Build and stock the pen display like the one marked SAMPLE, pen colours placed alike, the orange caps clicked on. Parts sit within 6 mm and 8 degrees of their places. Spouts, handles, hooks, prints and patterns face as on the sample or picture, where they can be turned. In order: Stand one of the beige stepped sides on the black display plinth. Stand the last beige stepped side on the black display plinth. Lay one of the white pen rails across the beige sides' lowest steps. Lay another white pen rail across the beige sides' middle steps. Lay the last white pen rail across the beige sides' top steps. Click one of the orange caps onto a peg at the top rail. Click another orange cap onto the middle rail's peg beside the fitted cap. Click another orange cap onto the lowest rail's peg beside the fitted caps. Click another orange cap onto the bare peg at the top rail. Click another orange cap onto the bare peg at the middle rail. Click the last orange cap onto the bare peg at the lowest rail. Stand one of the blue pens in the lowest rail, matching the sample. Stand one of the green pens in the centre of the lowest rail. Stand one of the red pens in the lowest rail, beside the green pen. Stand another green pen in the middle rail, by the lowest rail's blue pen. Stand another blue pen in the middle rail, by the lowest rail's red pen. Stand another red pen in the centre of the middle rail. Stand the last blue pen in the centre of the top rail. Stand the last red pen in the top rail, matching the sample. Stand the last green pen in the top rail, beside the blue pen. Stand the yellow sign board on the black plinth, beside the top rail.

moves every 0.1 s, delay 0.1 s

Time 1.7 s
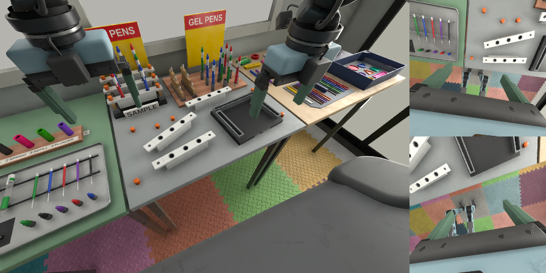C551 R541560317499600501592500538110e609487285 L452555307500600499593500538110e399519255 E478551

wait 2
R500501500 L500501500
Re499496502 Le499498500
Re499492502 Le499495499
Re498491503 Le499494499
Re498490503 L500502500e499495499
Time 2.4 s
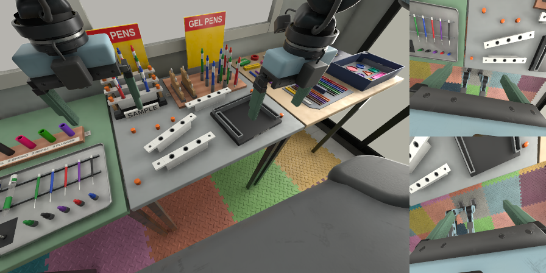C551 R540562318499600501592500538110e609487286 L452557308500600500592500538110e398520255 E478551

R500501500e497488504 Le499493499
Re496486504 Le499491498
Re496485505 Le499490498
Re495484505 L500501500e500489498
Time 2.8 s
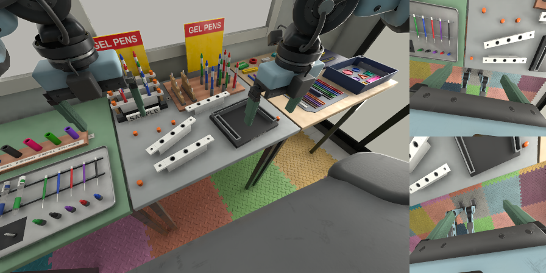C551 R540569320500600501592500538110e607488290 L451564309500600499593501538110e397523256 E478551

Re494483505 Le500489497
Re494483506 Le500489497
R500501500e493482506 Le501488497
Re492482506 Le502487497
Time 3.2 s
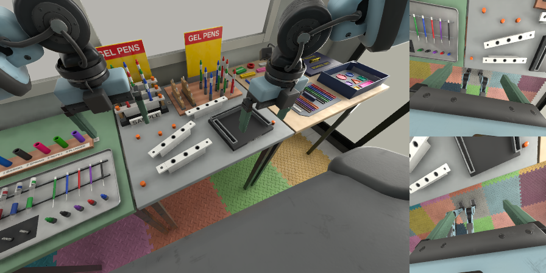C552 R538580323500600501592500538110e602490296 L450575313500600499593501538110e396528258 E478551

Re492483506 Le503487496
R500500500e492483506 Le504487496
R500500499e490482505 Le505486495
Re489483505 L501501500e506485495
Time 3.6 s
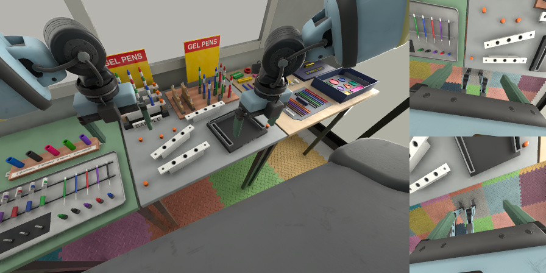C552 R536591328500600501592500538110e596493304 L447586318500600499593501538110e395533261 E478551

R500500500e490485504 Le507485494
R500499500e491487502 L500500500e507487494
Re492489501 Le507489495
Re494492501 L500500500e507491495
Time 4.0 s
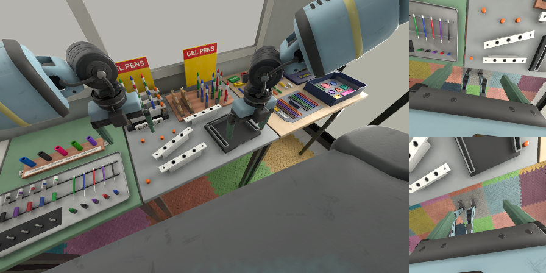C551 R533601335500600501592500538110e589498312 L445597325500600499593501538110e396537266 E478551

R500499500e496494499 Le506492496
R500498500e497495499 L500498500e505494496
Re499497499 Le503497498
hold
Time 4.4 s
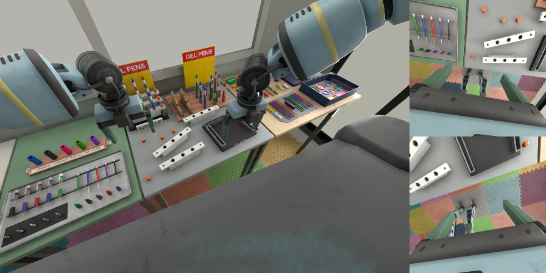C551 R531606340500600501592500538110e585500317 L442602330500600499593501538110e396539269 E478551

hold
hold
hold
hold
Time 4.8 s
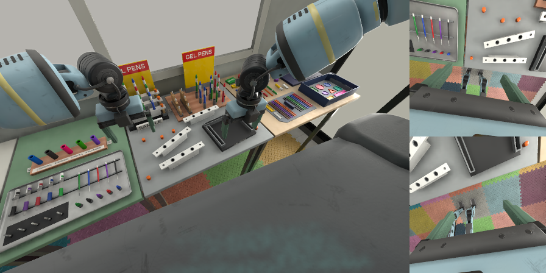C552 R531606340500600501592500538110e585501317 L443602330500600499593501538110e396540269 E478551

hold
L496499496
L491499489
L482499480
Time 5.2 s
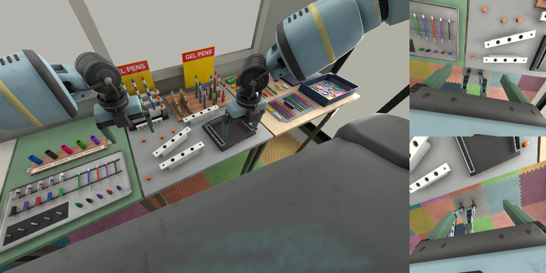C552 R531606340500600501592500538110e585501317 L441602328500600500593501538110e393540267 E478551

L476499472
L471499465
L468499462
L467500461e469497461
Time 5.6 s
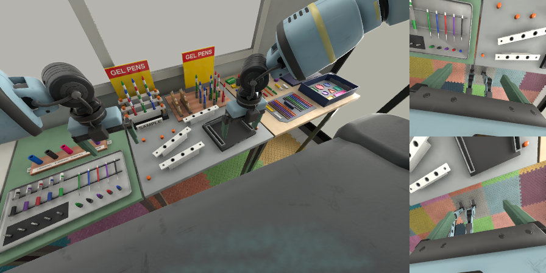C551 R531606340500600501592500538110e585501317 L429602313500600500593500538110e380539254 E478551

L467500461e472497458
L467499462e475499457
L467499462e477500455
L468501461
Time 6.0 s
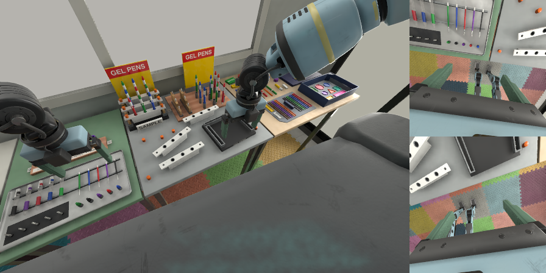C551 R531606341500600501592500538110e585501317 L416602298500600500593500538110e370539240 E478551

L468499461
L467499461
L467500461500500501500
L467500462
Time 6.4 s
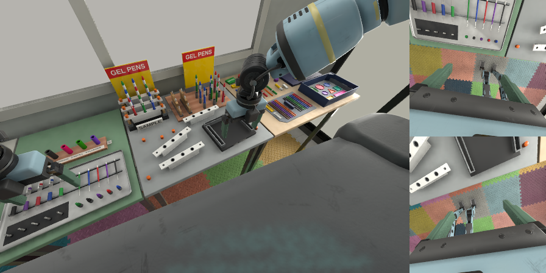C551 R531606340500600501592500538110e585501317 L402602281500600500593500538110e363540217 E478551

L468500462
L472500466
L477500472
L484500482
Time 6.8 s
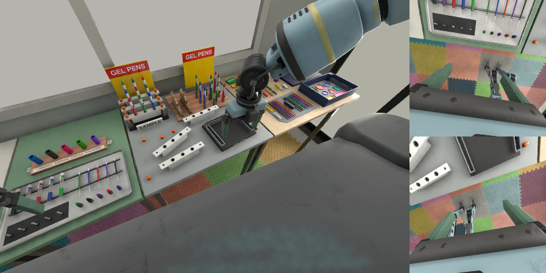C551 R531606340500600501592500538110e585501317 L388602263500600500593500538110e362543191 E478551

L491500490
L496500496
hold
hold
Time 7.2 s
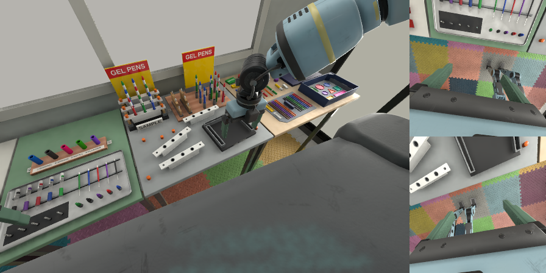C551 R531606340500600501592500538110e585501317 L385602260500600500593500538110e363544187 E478551

hold
B505496505
B514490513
L500500502 B524483522
B533477529
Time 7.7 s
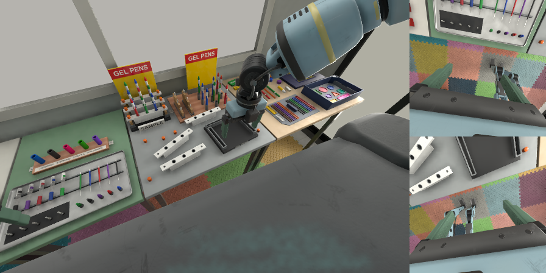C551 R531606341500600501592500538110e585501318 L385602261500600500593500538110e363544188 E478551

B539472535
B542470539
B544469541
B543470540
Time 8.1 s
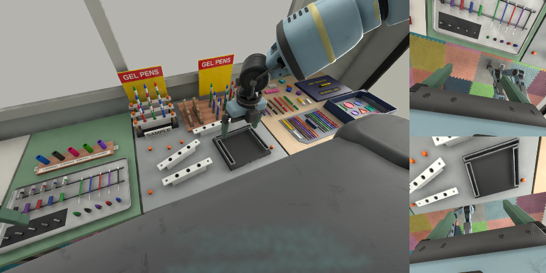C551 R531606340500600501592500538110e585501317 L385602260500600500593500538110e362544187 E478551

B539473536
B534477531
B526482524
B516488516
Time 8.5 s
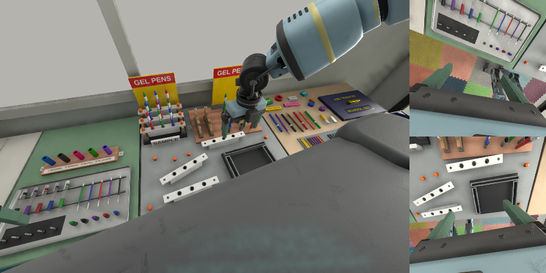C552 R531606340500600500592500538110e585501316 L385602260500600500593500538110e362544186 E478551

B506495506
L500499497
hold
hold
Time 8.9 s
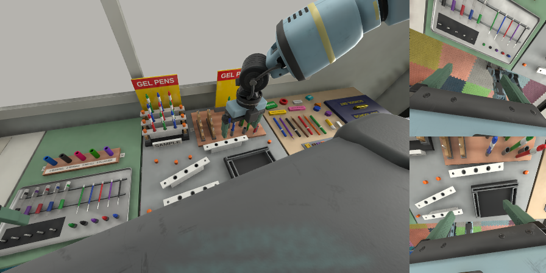C551 R531606340500600501592500538110e585501318 L385602261500600500593500538110e363544187 E478551

hold
hold
hold
hold
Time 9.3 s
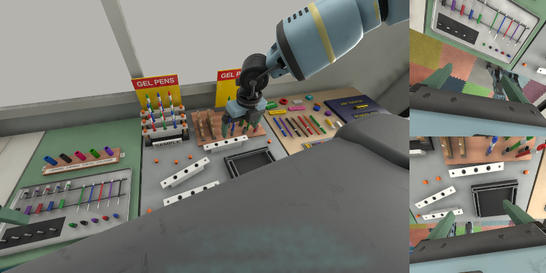C552 R531606340500600501592500538110e585501317 L385602260500600500593500538110e363544187 E478551

hold
hold
E501499
E506485
